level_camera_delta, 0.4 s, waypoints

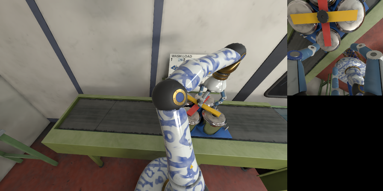R 336 401 397, 0 100 0, 14 0 -99, 90, tips 0 -53 146, 46 27 146, -46 27 146. Base. Camera 705, 0 68 74, 100 0 0

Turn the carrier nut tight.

done
